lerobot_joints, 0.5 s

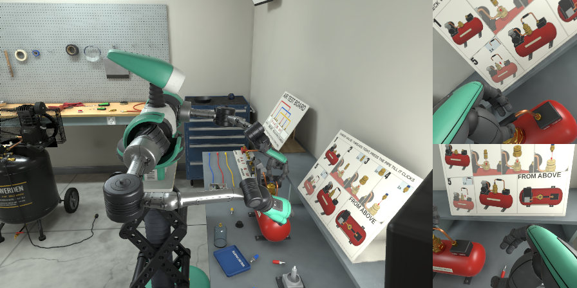R joints 122 103 -126 112 -73 46 -156, 423 -352 265, 0 64 -77, 98 -14 -12, 48, tips 15 16 125, 24 79 125, 7 78 125, -10 40 66, -21 39 60. L joints 85 0 -83 82 48 -90 79, 487 -138 274, -4 0 -100, -100 -1 4, 19, tips 15 -30 124, 24 -64 125, 6 -64 125, -10 -41 65, -22 -39 59. Torso joints 368. Base. Camera 184 -1119 818, 6 93 -37, 100 -6 0
{"right_j1.pos": 122.1, "right_j2.pos": 102.7, "right_j3.pos": -125.5, "right_j4.pos": 112.0, "right_j5.pos": -73.1, "right_j6.pos": 45.9, "right_j7.pos": -155.5, "right_grip.pos": 50, "right_thumb_x.pos": 14.9, "right_thumb_y.pos": 15.6, "right_thumb_z.pos": 124.5, "right_index_x.pos": 24.0, "right_index_y.pos": 78.6, "right_index_z.pos": 125.0, "right_middle_x.pos": 6.7, "right_middle_y.pos": 78.0, "right_middle_z.pos": 125.3, "right_ring_x.pos": -10.2, "right_ring_y.pos": 40.2, "right_ring_z.pos": 66.0, "right_little_x.pos": -21.0, "right_little_y.pos": 38.9, "right_little_z.pos": 59.6, "left_j1.pos": 84.7, "left_j2.pos": 0.2, "left_j3.pos": -82.8, "left_j4.pos": 81.8, "left_j5.pos": 47.8, "left_j6.pos": -90.1, "left_j7.pos": 79.1, "left_grip.pos": 20, "left_thumb_x.pos": 14.8, "left_thumb_y.pos": -30.1, "left_thumb_z.pos": 123.9, "left_index_x.pos": 24.0, "left_index_y.pos": -63.9, "left_index_z.pos": 125.4, "left_middle_x.pos": 6.2, "left_middle_y.pos": -64.0, "left_middle_z.pos": 125.4, "left_ring_x.pos": -9.9, "left_ring_y.pos": -41.2, "left_ring_z.pos": 64.7, "left_little_x.pos": -21.6, "left_little_y.pos": -39.0, "left_little_z.pos": 59.2, "t1.pos": 368.1, "forward.pos": 0.0, "left.pos": 0.0, "turn_left.pos": 0.0}

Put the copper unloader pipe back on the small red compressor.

{"right_j1.pos": 122.1, "right_j2.pos": 102.7, "right_j3.pos": -125.5, "right_j4.pos": 112.0, "right_j5.pos": -73.1, "right_j6.pos": 45.9, "right_j7.pos": -155.6, "right_grip.pos": 50, "right_thumb_x.pos": 15.0, "right_thumb_y.pos": 15.4, "right_thumb_z.pos": 124.5, "right_index_x.pos": 24.0, "right_index_y.pos": 78.6, "right_index_z.pos": 125.0, "right_middle_x.pos": 6.7, "right_middle_y.pos": 78.0, "right_middle_z.pos": 125.3, "right_ring_x.pos": -10.2, "right_ring_y.pos": 40.2, "right_ring_z.pos": 66.2, "right_little_x.pos": -21.5, "right_little_y.pos": 39.1, "right_little_z.pos": 59.4, "left_j1.pos": 85.0, "left_j2.pos": -0.7, "left_j3.pos": -83.4, "left_j4.pos": 81.9, "left_j5.pos": 46.0, "left_j6.pos": -90.2, "left_j7.pos": 80.5, "left_grip.pos": 20, "left_thumb_x.pos": 15.0, "left_thumb_y.pos": -30.6, "left_thumb_z.pos": 123.9, "left_index_x.pos": 24.1, "left_index_y.pos": -63.1, "left_index_z.pos": 125.4, "left_middle_x.pos": 6.1, "left_middle_y.pos": -64.1, "left_middle_z.pos": 125.4, "left_ring_x.pos": -9.9, "left_ring_y.pos": -40.0, "left_ring_z.pos": 65.3, "left_little_x.pos": -20.7, "left_little_y.pos": -38.8, "left_little_z.pos": 59.1, "t1.pos": 368.1, "forward.pos": -0.1, "left.pos": 0.0, "turn_left.pos": 0.0}
